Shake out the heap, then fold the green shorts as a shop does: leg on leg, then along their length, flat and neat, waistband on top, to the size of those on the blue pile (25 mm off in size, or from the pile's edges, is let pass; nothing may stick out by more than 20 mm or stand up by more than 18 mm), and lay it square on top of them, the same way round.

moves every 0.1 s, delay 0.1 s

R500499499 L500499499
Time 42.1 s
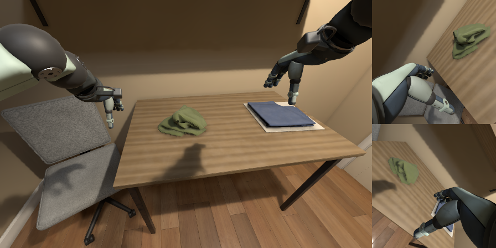C538 R564535332500600500490500600080t513490603i518589604m503590605r489590602e592513256 L447563342500600499509499400080t513510603i518411604m503411605r489410602e418519259 E495538

B504498500
B514492500
B526485500
B537479500
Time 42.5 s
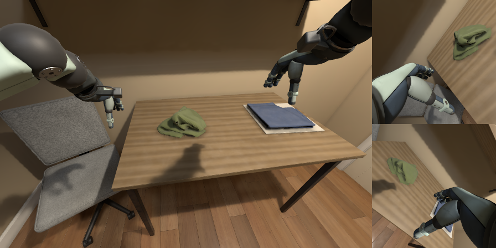C537 R564535333501600500490500600080t513490603i518589604m503590605r489590602e593513258 L448563343500600499509499400080t513510603i518411604m503411605r489410602e419519262 E495538

B545474500
B547472500
B546473500
B540477500
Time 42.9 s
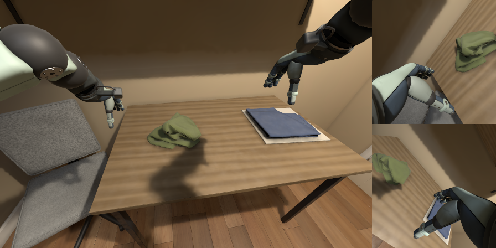C538 R564536333500600499490501600080t513490603i518589604m503590605r489590602e592513255 L447563342499600498509498400080t513510603i518411604m503411605r489410602e418518259 E495538

B531482500
B518490500
hold
hold
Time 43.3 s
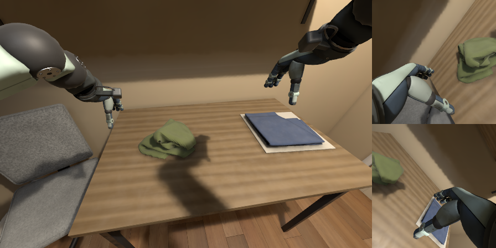C538 R564536332500600500490500600080t513490603i518589604m503590605r489590602e592513254 L447563341499600499509499400080t513510603i518411604m503411605r489410602e417518257 E495538

hold
hold
hold
hold
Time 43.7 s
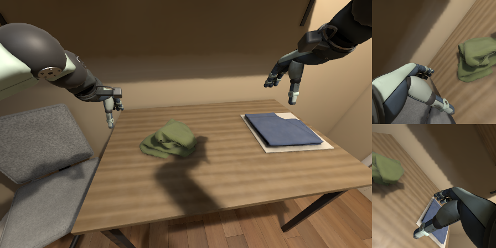C538 R564535333500600500490500600080t513490603i518589604m503590605r489590602e592513256 L447563342500600499509499400080t513510603i518411604m503411605r489410602e418518260 E495538

hold
hold
R493504501
R485511505e497499502
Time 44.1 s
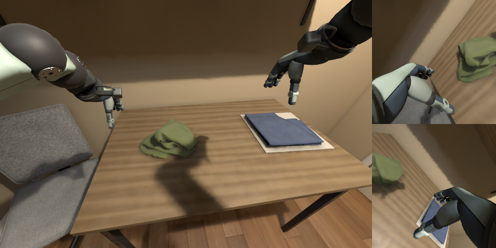C538 R563536333500600500491500600080t513490603i518589604m503590605r489590602e592513257 L447563342500600499509499400080t513510603i518411604m503411605r489410602e418518260 E495538

R476518509e494497502
R470522510e493499508
R468524510
R468524510
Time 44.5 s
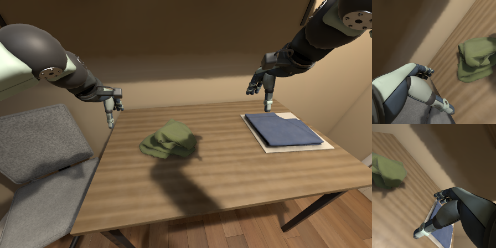C538 R551546337500600500491500600080t513490603i518589604m503590605r489590602e589513260 L447563342500600499509499400080t513510603i518411604m503411605r489410602e418518259 E495538

R468525510
R467525511e488505523
R468524511e486505524
R468524511
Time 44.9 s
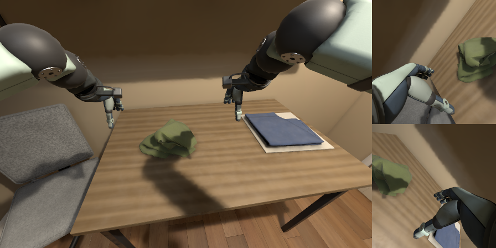C538 R537557342500600500491500600080t513490603i518589604m503590605r489590602e584514269 L447563342500600499509499400080t513510603i518411604m503411605r489410602e418518259 E495538

R468524510
R469524510 L500500499
R469524511
R468524511
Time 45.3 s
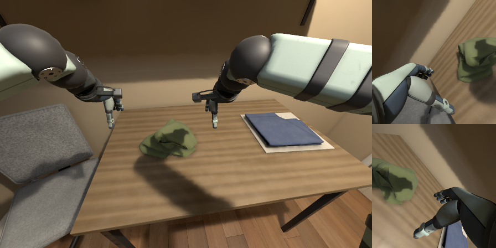C538 R523568348500600500490500600080t513490603i518589604m503590605r489590602e574516277 L447563342500600499509499400080t513510603i518411604m503411605r489410602e418519259 E495538

R468524511
R469523511
R469524510
R470524510
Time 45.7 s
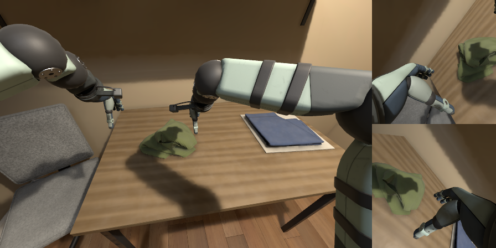C538 R508579353500600499490501600080t513490603i518589604m503590605r489590602e562519285 L447563342500600499509499400080t513510603i518411604m503411605r489410602e418518259 E495538

R476519508501501500500
R483513505
R491507502
hold
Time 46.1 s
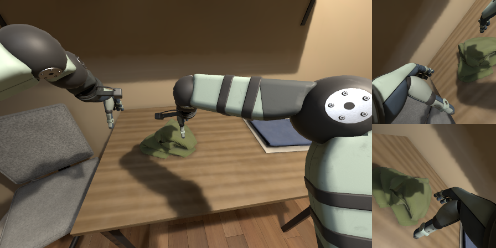C538 R500585355501600500491500600080t513490603i518589604m503590605r489590602e554523288 L448563342500600499509499400080t513510603i518411604m503411605r489410602e418518259 E495538

hold
hold
hold
R501499499
R502498499
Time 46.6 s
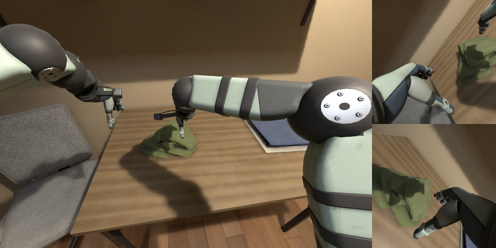C538 R500585356500600500491500600080t513490603i518589604m503590605r489590602e554523288 L447563342500600499509499400080t513510603i518411604m503411605r489410602e418518259 E495538

hold
hold
hold
R496504502
R491509506
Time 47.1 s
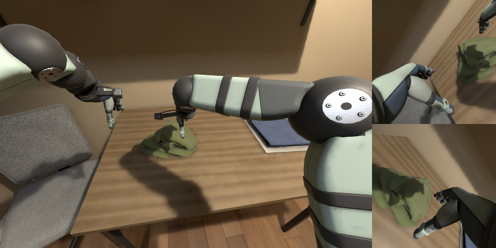C538 R500585356500600500491500600080t513490603i518589604m503590605r489590602e553523289 L447563342500600499509499400080t513510603i518411604m503411605r489410602e418518259 E495538

R487515509
R484519511
R486522509500499501500
R490523506
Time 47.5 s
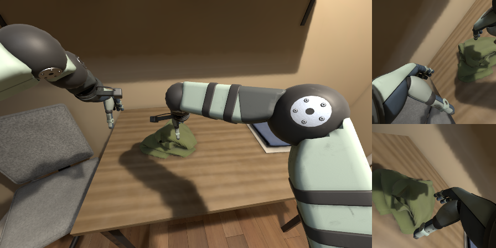C538 R494593360500600500491500600080t513490603i518589604m503590605r489590602e546529293 L448563342500600499509499400080t513510603i518411604m503411605r489410602e418518259 E495538

R495525504
R498526502
R500527500
R500528499
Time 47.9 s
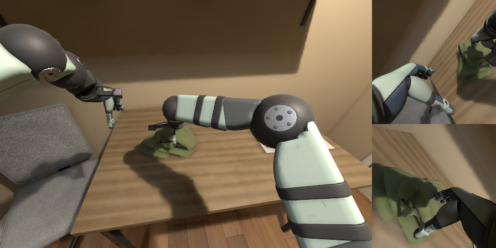C538 R491604362500600500490500600080t513490603i518589604m503590605r489590602e544534296 L448563342500600499509499400080t513510603i518411604m503411605r489410602e418518259 E495538

R501524499
R501516499 L501499499
R501508499
hold
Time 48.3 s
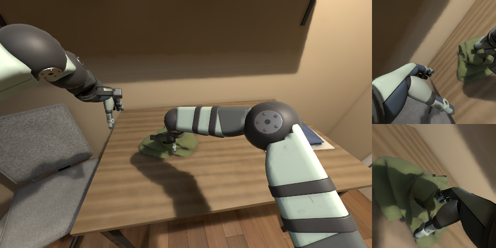C538 R491613362500600500490500600080t513490603i518589604m503590605r489590602e544538298 L448563342500600499509499400080t513510603i518411604m503411605r489410602e418518259 E495538

R501500499
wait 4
Ri500499500
Rt500502501i500498501m500498500r500498500
Rt500504501i500495501m500495500r500495500
Rt500505501i500492501m500495500r500495500
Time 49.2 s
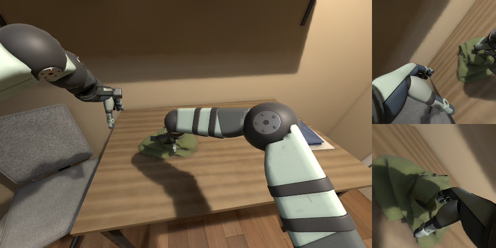C538 R491613362500600500490500600080t513491604i518588605m503588605r490587602e544538299 L448563342500600499509499400080t513510603i518411604m503411605r489410602e418518259 E495538

Rt500505501m500495500r500495500
Ri500494500m500495500r500495500
Ri500494500m500495500r500495500
Ri500494500m500495500r500495500
